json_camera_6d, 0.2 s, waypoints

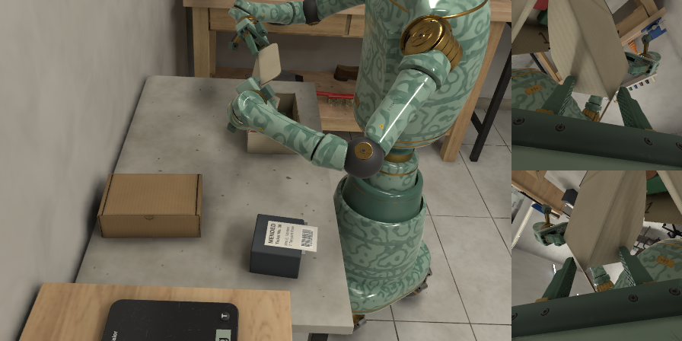R 17 -341 1552, 28 81 -51, 56 29 78, 64. L 24 -213 1396, 22 -35 91, -58 -80 -16, 64. Base. Camera 911, 5 -78 -63
{"right": {"position": [0.017, -0.341, 1.552], "rotation": [-0.779, 0.505, 0.372, 0.559, 0.292, 0.776], "gripper": 0.064}, "left": {"position": [0.024, -0.213, 1.396], "rotation": [-0.783, 0.497, 0.375, -0.583, -0.796, -0.163], "gripper": 0.064}, "base": [0.000, 0.000, 0.000]}

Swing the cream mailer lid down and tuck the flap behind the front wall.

{"right": {"position": [0.044, -0.331, 1.561], "rotation": [-0.899, 0.361, 0.247, 0.384, 0.383, 0.840], "gripper": 0.064}, "left": {"position": [0.050, -0.204, 1.405], "rotation": [-0.898, 0.358, 0.255, -0.415, -0.882, -0.224], "gripper": 0.064}, "base": [0.000, 0.000, 0.000]}
